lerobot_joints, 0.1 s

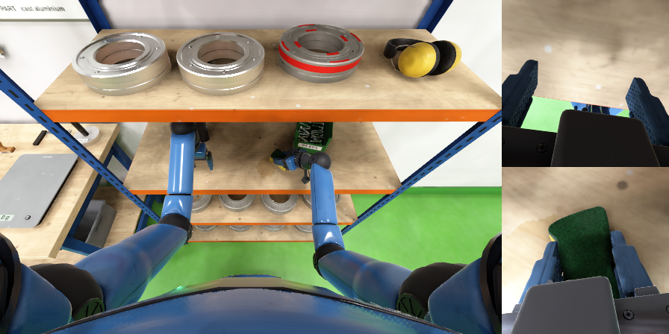R joints 4 12 89 35 -66 -48, 636 -136 29, 58 48 -66, 64 -77 0, 52. L joints 0 25 91 0 -115 0, 566 216 63, 0 0 -100, 0 -100 0, 94. Torso joints 783. Camera 99 1 749, 56 0 -83, 0 -100 0
{"right_j1.pos": 3.8, "right_j2.pos": 11.6, "right_j3.pos": 89.4, "right_j4.pos": 34.7, "right_j5.pos": -65.6, "right_j6.pos": -47.7, "right_grip.pos": 55, "left_j1.pos": 0.0, "left_j2.pos": 24.5, "left_j3.pos": 90.7, "left_j4.pos": 0.0, "left_j5.pos": -115.2, "left_j6.pos": 0.0, "left_grip.pos": 100, "t1.pos": 783.0}

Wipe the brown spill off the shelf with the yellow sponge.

{"right_j1.pos": 1.2, "right_j2.pos": 15.2, "right_j3.pos": 88.7, "right_j4.pos": 32.3, "right_j5.pos": -66.7, "right_j6.pos": -43.6, "right_grip.pos": 53, "left_j1.pos": 0.1, "left_j2.pos": 24.5, "left_j3.pos": 90.7, "left_j4.pos": 0.0, "left_j5.pos": -115.2, "left_j6.pos": -0.1, "left_grip.pos": 100, "t1.pos": 783.0}
